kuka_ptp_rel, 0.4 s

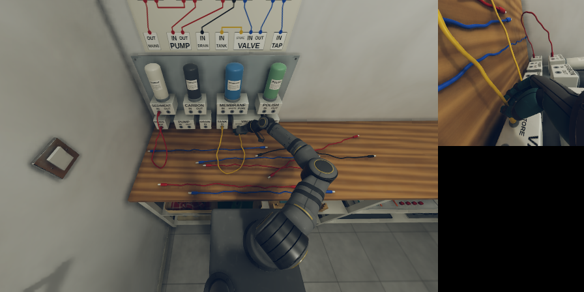R joints 52 92 83 78 -60 44 -89, 627 34 877, 53 0 -85, -1 100 0, 9, tips 13 28 104, 20 49 106, 6 50 105. Torso joints 570. Base. Head 0 52. Camera 15 158 1535, 61 0 -79, 0 -100 0

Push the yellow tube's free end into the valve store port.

GRIP(0.0)
SET_thumb({thumb_x 2.6, thumb_y 21.7, thumb_z -10.1})
SET_index({index_x -2.6, index_y -12.3, index_z -5.1})
SET_middle({middle_x -1.1, middle_y -10.9, middle_z -5.9})
